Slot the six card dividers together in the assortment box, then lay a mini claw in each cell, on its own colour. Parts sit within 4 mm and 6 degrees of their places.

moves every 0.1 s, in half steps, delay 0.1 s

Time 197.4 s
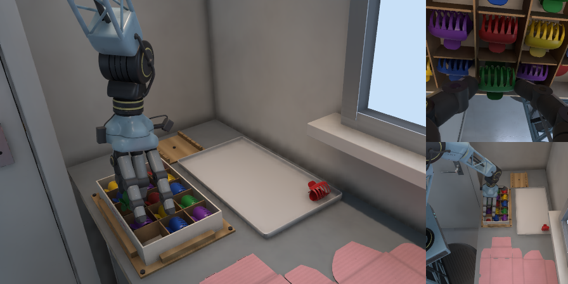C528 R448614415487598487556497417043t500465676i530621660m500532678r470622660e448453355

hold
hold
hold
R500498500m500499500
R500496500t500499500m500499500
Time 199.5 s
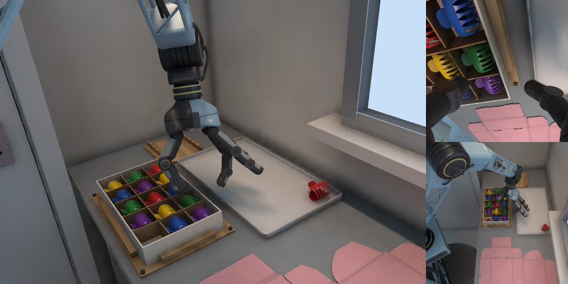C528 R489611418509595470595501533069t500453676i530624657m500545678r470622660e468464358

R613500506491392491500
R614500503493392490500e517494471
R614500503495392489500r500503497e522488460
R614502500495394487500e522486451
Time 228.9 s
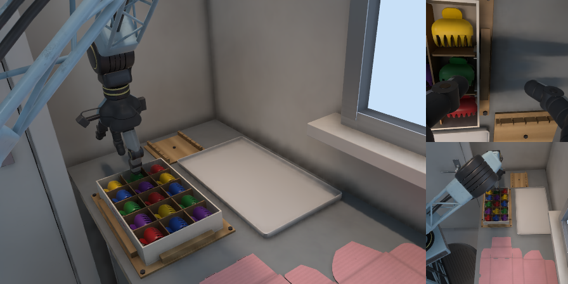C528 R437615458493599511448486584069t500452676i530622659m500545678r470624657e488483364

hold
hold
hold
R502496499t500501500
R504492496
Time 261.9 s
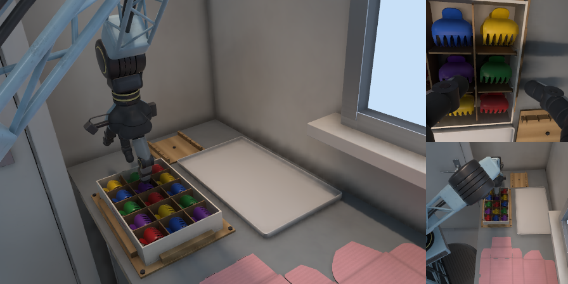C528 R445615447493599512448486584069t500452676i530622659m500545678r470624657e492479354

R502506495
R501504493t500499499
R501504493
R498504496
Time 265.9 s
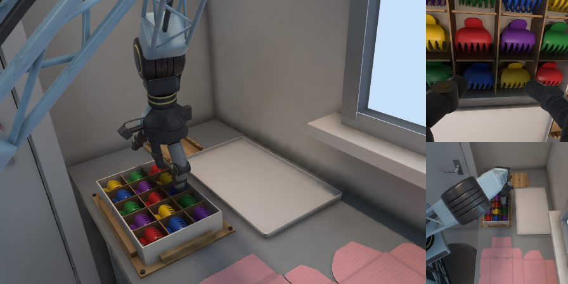C528 R465613436493599512448486584070t500451676i530623659m500545678r470624657e500477337

R472514525
R488512511
R498510501
R503506501
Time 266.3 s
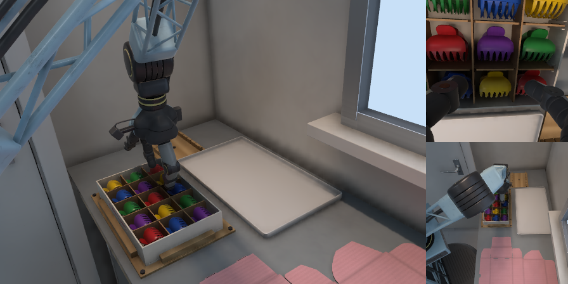C528 R461616440493599512448486584070t500452676i530623659m500545678r470624657e499479344

R504504503
hold
R504502503
R504500503
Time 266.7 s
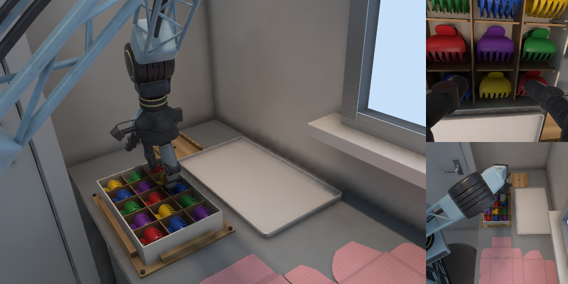C528 R461617440493599511448486585070t500452676i530623659m500545678r470624657e499480345

R503498501
R500494500t500501500
R497488504
R495484516
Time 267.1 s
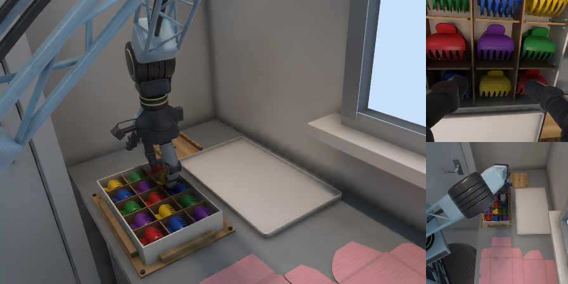C528 R461616441493599512448486584070t500452676i530623659m500545678r470624657e499480345

R486486543
R477492565
R475500571e492528555
R480502557e495526547
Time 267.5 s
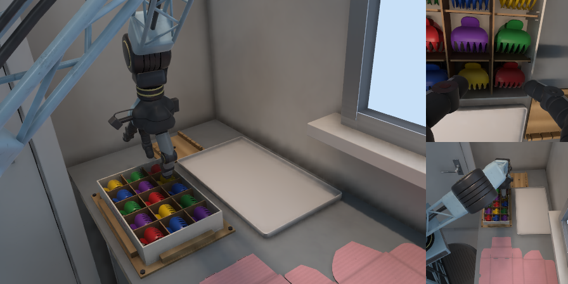C528 R458613450492599511448486584069t500452676i530623659m500545678r470624657e497481350

R489506532e497516529
R495508512e497506513
R500510500e499504503
R502510499e501504502
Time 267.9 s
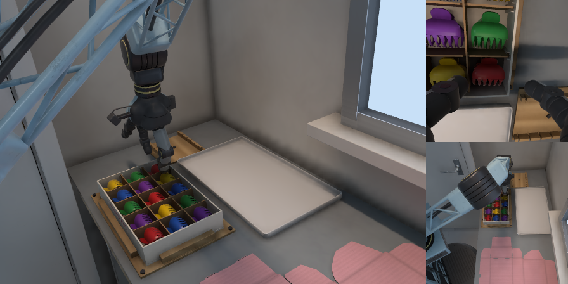C528 R456615456493599511448486584069t500452676i530623659m500545678r470624657e496485357

Rt500499500e501502502
R501504497
hold
Rt500498500
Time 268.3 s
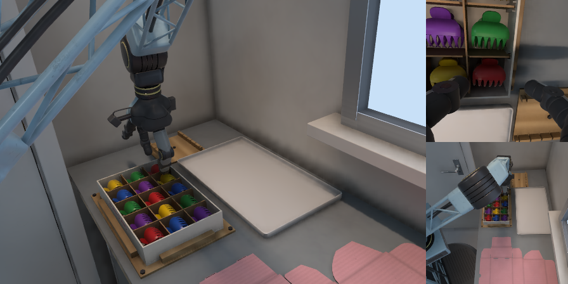C528 R456615456493599511448486584068t500454676i530623659m500545678r470624657e496485357

R501500497
R501492497t500497500
R502478495
R506462481499500498500t500499500
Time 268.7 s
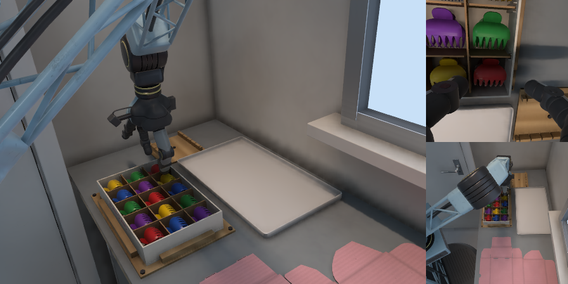C528 R456614456493599512448486584070t500452676i530623659m500545678r470624657e496485356

R520450447494500496500e496462448
R533444414490500494500t500501500e496450426
R545444390487500491500e492442412
R542450389485500492500e484442416
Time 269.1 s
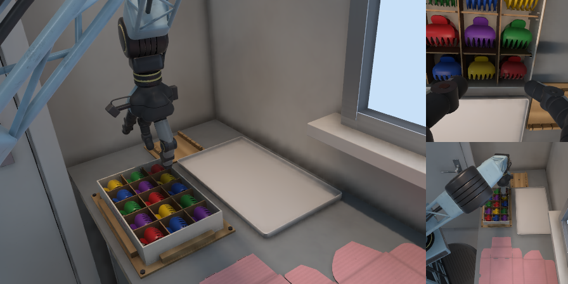C528 R461604443496600508448492585070t500452676i530623659m500545678r470624657e495477346

R531464415487500496500
R521478449492500497500
R512490478495500498500
R503498492
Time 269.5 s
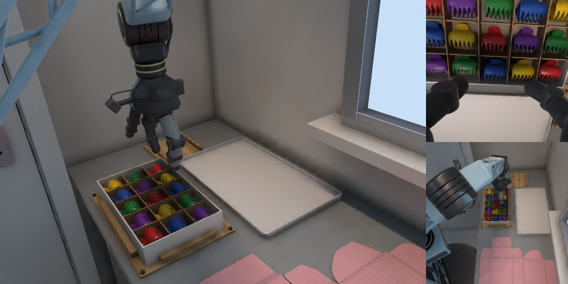C528 R467597428500600501447499585070t500452676i530623659m500545678r470624657e492468332

hold
hold
R501518497506500504500
R502540495513500507500
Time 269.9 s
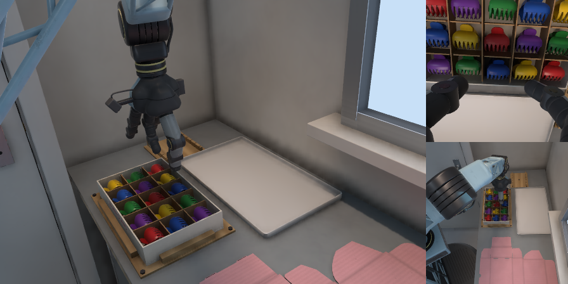C528 R467598428500600501447499585070t500452676i530623659m500545678r470624657e492467332

R505564493516500510500
R504574494516500510500e543536492
R503566496511500508500e534534501
R503548496e519522511
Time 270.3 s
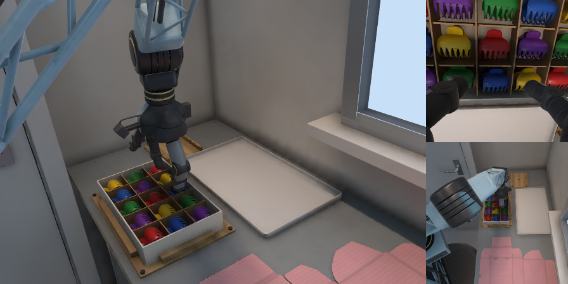C528 R468611427493599511448488584070t500452676i530623659m500545678r470624657e498472330

R497526499e505510511
R499512498e501504506
R502506499e499502503
R503504501e502502504
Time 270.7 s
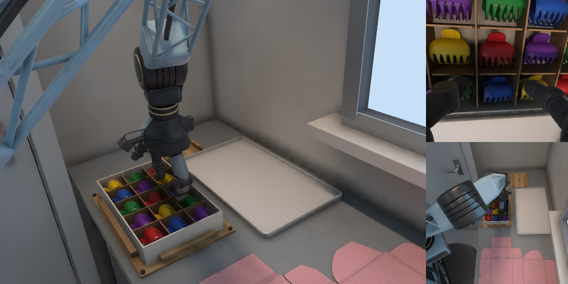C528 R468616426492599512448486584069t500453676i530623659m500545678r470624657e501476332

R504504503e504504503
R506504504t500498501e504504500
Re504504500
R504502503
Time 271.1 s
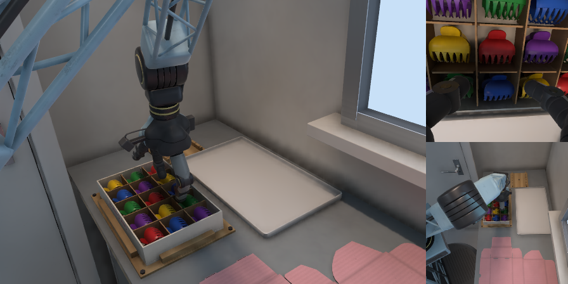C528 R468616427493599511448487584067t500454675i530623659m500545678r470624657e501476333

R503502501t500497501
R500498500
R499492503t500497500
R497488513
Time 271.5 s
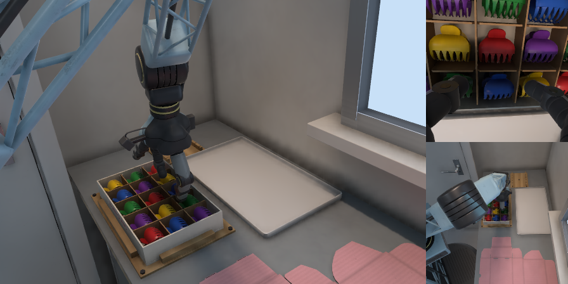C528 R469616427493599511448487584069t500452676i530623659m500545678r470624657e501476333

R492486542t500499500
R487490572t500501500
R486496574e500528554
R489502559e502526544
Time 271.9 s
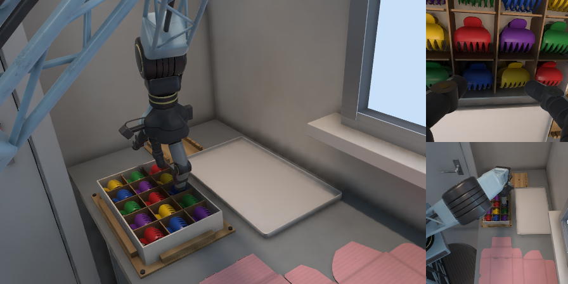C528 R467613437492599511448486584070t500451676i530623659m500545678r470624657e500477337

R494502532e499514525
R497506513502500499500e499504512
R502504499
R504504496
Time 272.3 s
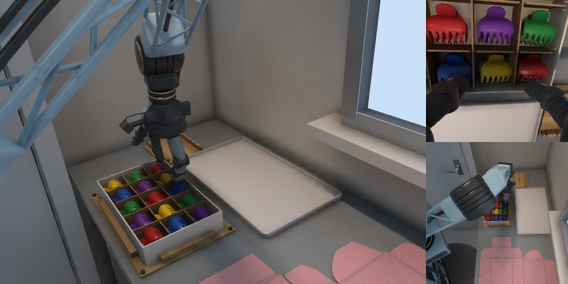C528 R466614443493599511448486584070t500452676i530623659m500545678r470624657e501481344

R503506496
R501506497
R500506496
R501506493
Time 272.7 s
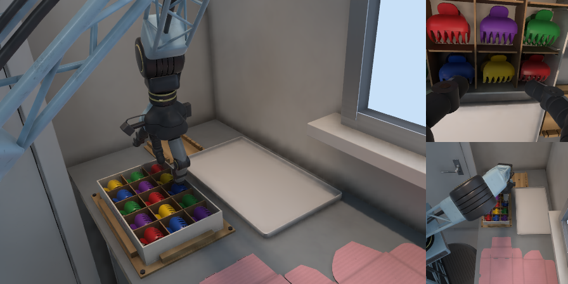C528 R466615443493599512448486584069t500453676i530623659m500545678r470624657e501481344

R499504494
R497504495t500499500
R496504497
R496502497
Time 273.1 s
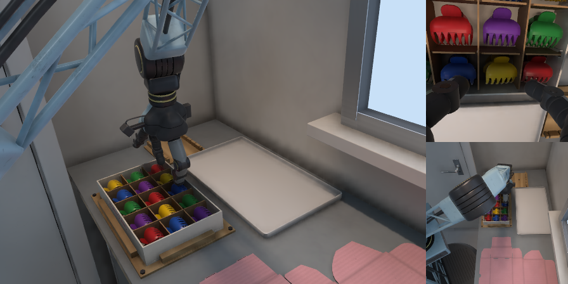C528 R466615442493599511448487584069t500453676i530623659m500545678r470624657e500480343

R496500497
R496500496t500499500
R496498497
R496498497
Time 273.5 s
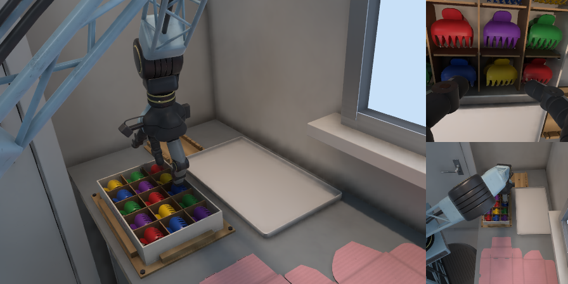C528 R465615441493599512448486584069t500452676i530623659m500545678r470624657e500480343

R497498499
hold
hold
hold
R498496501
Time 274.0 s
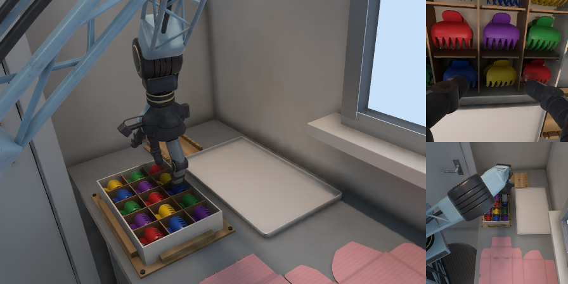C528 R465615441493599512448486584069t500452676i530623659m500545678r470624657e500480343

R496492506
R484492530
R472496556e492520547
R466502566e490526556
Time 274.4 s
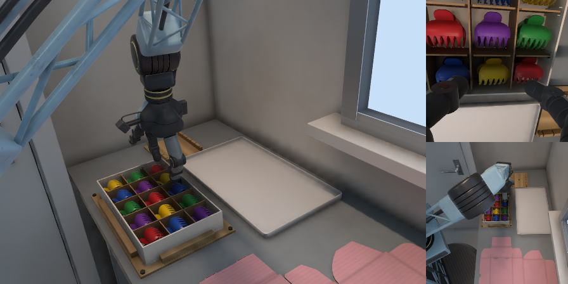C528 R463613445493599512448486584069t500452676i530623659m500545678r470624657e499480344

R472502559e488522551
R481502534e491514531
R493504513
R502506499
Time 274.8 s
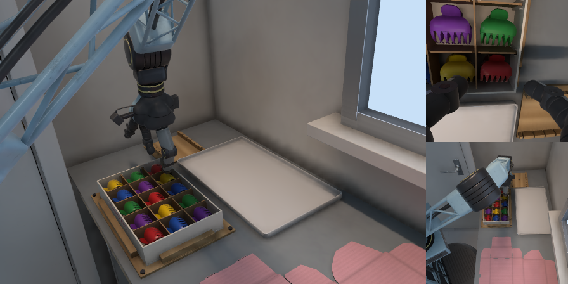C528 R458614455493599511448487584069t500452676i530623659m500545678r470624657e497484354

R503506496
R501506497
R501504497
R500504496
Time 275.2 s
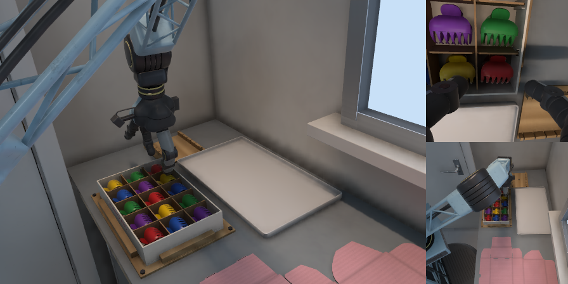C528 R458615454493599512448486584070t500452676i530623659m500545678r470624657e498485354

R501504493
R501504493
R498504496t500500501
R496504497
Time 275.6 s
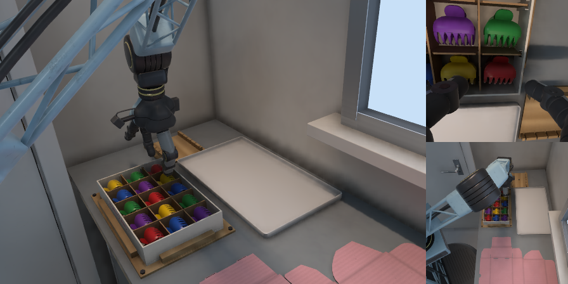C528 R458615453493599512448486584069t500452675i530623659m500545678r470624657e497484354

R496502496
hold
R496500497
R496500497t500499500
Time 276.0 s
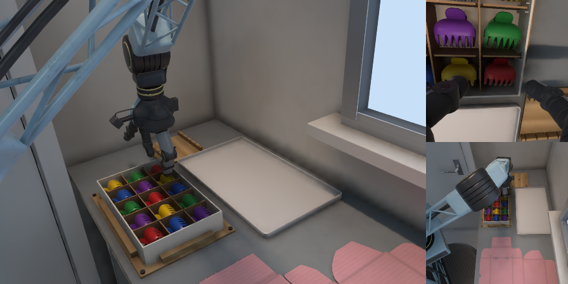C528 R458615453493599512448487584069t500453676i530623659m500545678r470624657e497484354

R496496497
R500484496
R504472489500500500500
R514456461494500496500
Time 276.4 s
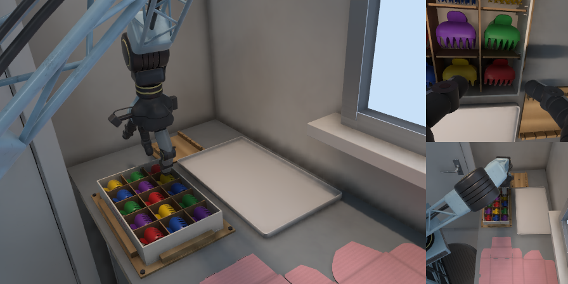C528 R457613452493599512448486584070t500452676i530623659m500545678r470624657e497483353

R528446432490500494500e493456441
R538442407487500493500
R541446399485500492500
R531460419487500493500
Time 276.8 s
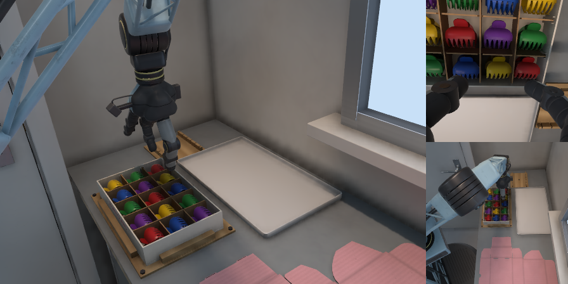C528 R464602437497600505447494585070t500452676i530623659m500545678r470624657e495474341

R519476450491500496500
R511490477
hold
hold
